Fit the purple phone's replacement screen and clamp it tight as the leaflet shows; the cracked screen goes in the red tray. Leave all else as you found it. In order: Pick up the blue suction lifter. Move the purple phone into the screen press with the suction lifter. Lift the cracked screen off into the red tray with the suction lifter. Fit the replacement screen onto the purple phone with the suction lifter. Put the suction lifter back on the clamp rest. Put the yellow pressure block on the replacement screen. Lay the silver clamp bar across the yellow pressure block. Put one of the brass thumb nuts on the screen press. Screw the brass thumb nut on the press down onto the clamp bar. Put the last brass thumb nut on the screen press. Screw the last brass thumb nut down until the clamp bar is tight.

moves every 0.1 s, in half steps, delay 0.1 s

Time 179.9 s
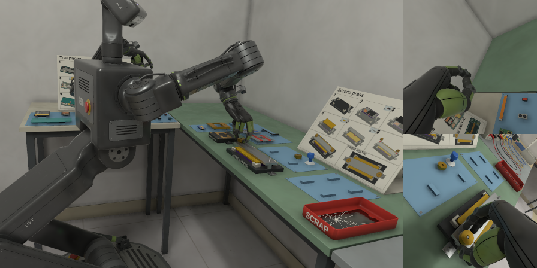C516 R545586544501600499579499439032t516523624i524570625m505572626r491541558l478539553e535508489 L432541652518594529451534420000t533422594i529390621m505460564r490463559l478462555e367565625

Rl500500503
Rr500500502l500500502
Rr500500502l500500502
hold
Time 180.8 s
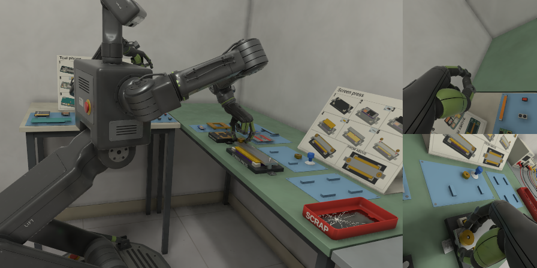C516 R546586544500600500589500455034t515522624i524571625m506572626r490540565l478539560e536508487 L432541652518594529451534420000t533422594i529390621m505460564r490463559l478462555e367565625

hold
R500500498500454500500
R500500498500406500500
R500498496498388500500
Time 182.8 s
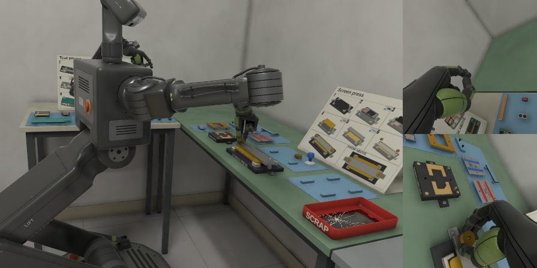C516 R546586544501600499558501581019t515529624i524562625m506564625r491540561l479539555e541523450 L432541652518594529451534420000t533422594i529390621m505460564r490463559l478462555e367566625

R502496500504602500500t502522493i498491497m499489496l500500498
R502498500504610500500t502518494i498492497m500491496r500500497l500501498e507482598
R502498500502614500500t502517495m500491496r500501497l500501498
R502496498500616500500t501515496i498493498l500501498e495488612
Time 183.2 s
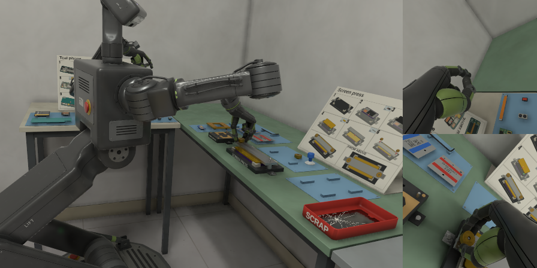C516 R546586544500600500598500517019t515529624i524563625m506565625r490540558l479540553e542520468 L432541652518594529451534420000t533422594i529390621m505460564r490463559l478462555e367566625

R500496498500616500500i499493498e489488607
R498498496500614500500r500501499l500501499e475466601
R498498496500614498500t502514496i499493498e464456594
R498496496500614498500t501508498i499496499m500495498e460460584
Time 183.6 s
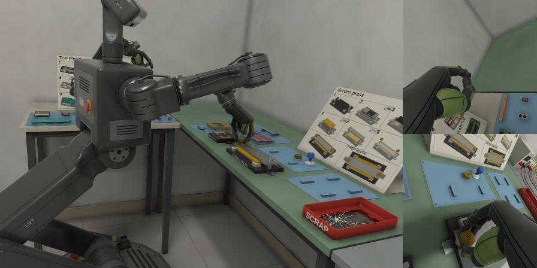C516 R546586544501600500578499438020t515529624i524563625m506565625r490541556l478541551e538514489 L432541653518594529451534420000t533422594i529390621m505460564r490463559l478462555e367565625

R498496496502612500500t500501500i499500500m500499500r500499500l500499500e471484565
R498496496502570500500t499498500i500502500m500502500
R498498496500484500500t499496500i500503500m500503500
R500498498500416500500t500494500i500505500m500505500r500500502l501500502
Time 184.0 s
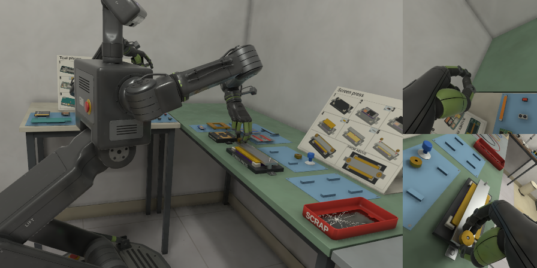C516 R546586544501600499546499411025t515526624i524566625m507567625r490540557l478540551e534512497 L432541653518594529450534420000t533422594i529390621m505460564r490463559l478462555e367565625

R500496498498388500500i500505500r500501505
R500498498498386500500t500498500r500500505l501499505
R500500500498386502500i500501500l500499503
R502498500498388502500r500500502
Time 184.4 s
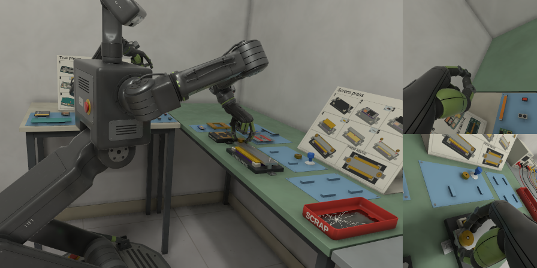C516 R546586544501600499597499474034t515522624i524571625m507571626r490540562l479540556e537509482 L432541652518594529450534420000t533422594i529390621m505460564r490463559l478462555e367565625

R500498498498388500500r500500502l500500502e511504397
R500498498500388500500
R500500498498386502500r500500502e503520392
R502500498498394502500t500502500i500499500m500498500r500500502l500500502
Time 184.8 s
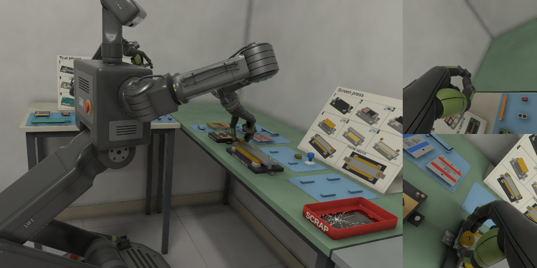C516 R546586544501600499584500554033t515522624i524571625m507571626r490540564l478539558e539511460 L432541652518594529450534420000t533422594i529390621m505460564r490463559l478462555e367566625

R502500498500410502500t501509498i499496499m500495498r500500501l500500501e491508434
R502502498500424502500t500503500i500498500m500498500r500500501l500500502
R502498498500430502500i500498500m500498500
R502498500500432502500t499497501i500497501m500496501e505528476
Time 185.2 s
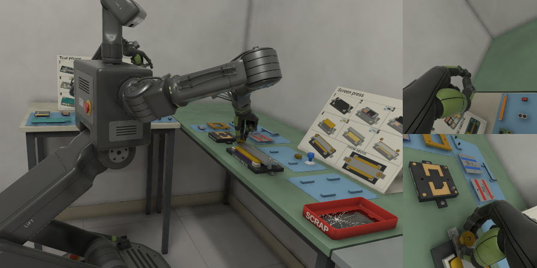C516 R545586544501600499537501593027t516526624i524568625m507568625r490540565l478539560e538514449 L432541652518594529451534420000t533422594i529390621m505460564r490463559l478462555e367566626

R502500500500434500500i500496500e513554481
R502500500500438500500t500501500m500498500e517570487
R502500498500480500500t501517496i499493498m499494497r500500499l501500498e510544492
R502500498500532500500t503530490i498488496m499488494r500500497
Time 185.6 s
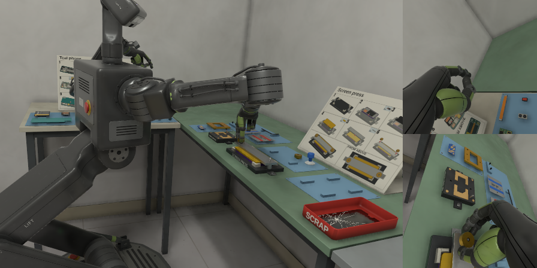C516 R546586544501600499503501600022t516526624i523563625m506564625r490540565l479539559e540524447 L432541652518594529450534420000t533422594i529390621m505460564r490463559l478462555e367566625

R500498498500562500500t503532488i498487495m499486494l501500497e498492498
R500498500502574498500i498487495m499485494r500500497e504508506
R502498500502582498500r500500497l500500498
R504496500502590500500t506526491i499489497m500486494l500500498
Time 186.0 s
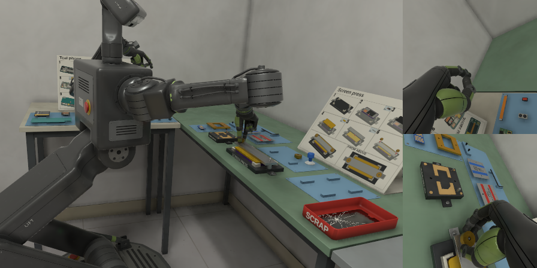C516 R545586544501600499552501586018t511530623i523562624m505565625r491540562l479539556e541524448 L432541652518594529451534420000t533422594i529390621m505460564r490463559l478462555e367566625

R504496500502600500500t508523492i498491497m500487494r499500497l500500498
R504496500502610498500t509521494i498492498m500488495l500501498e509478594
R502496498502616498500t510518495i498494498m499491496r500501497l500501498
R502496498502616498500t511516495i499495498l500501498e498484614
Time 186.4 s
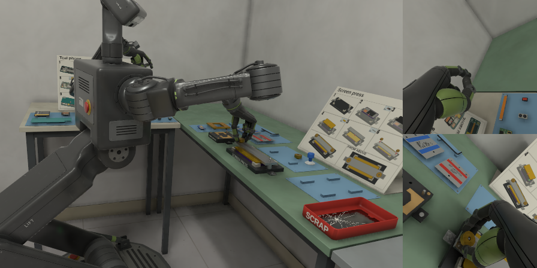C516 R546586544500600500597500526019t509529624i524561625m506565625r490541559l478540554e543521466 L432541652518594529451534420000t533422594i529390621m505460564r490463559l478462555e367566625

R502498496502616498500t512514496i499496498m500492497r500501498l500501498
R500498492500616500500t509512497i499497499m500489496l500501498e481478601
R500498490500616500500t503514496i498496499m499486495r499501499e469458596
R498498490500616500500t501512497i499496499m499488496e460452588
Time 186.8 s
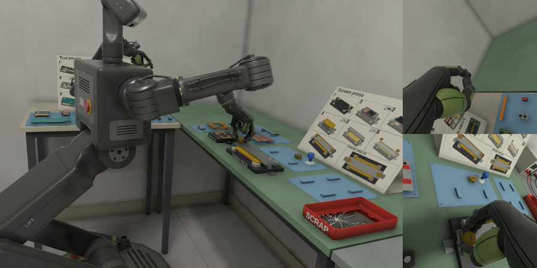C516 R547586545501600501584499446016t520532623i524560624m507567626r490542557l478542551e539516487 L432541653518594529450534420000t533422594i529390621m505460564r490463559l478462555e367565626

R493500488500616500500t499503499i500499500m499496499r500500501l500500501e460464578
R494498490500600502500t499498500i500502500m500501500r501499501e473486555
R494498492500524502500t500497500i500503500m500503500
R498500496500442502500t500496499i499503499m500506499
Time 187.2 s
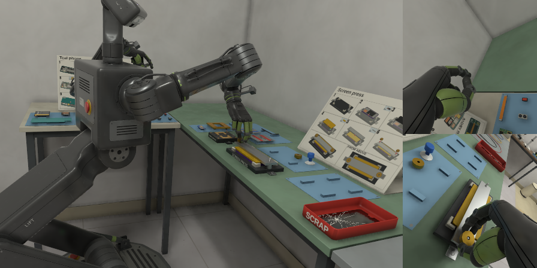C516 R546586544501600500540499409023t518528624i525564625m506568626r491541557l478542552e533511498 L432541652518594529450534420000t533422594i529390621m505460564r490463559l478462555e367565626

R498500496498398502500m500504500
R500500498498388502500t500499500
R500498500498388502500
R500500498498390502500t500500501i500501501l500499501
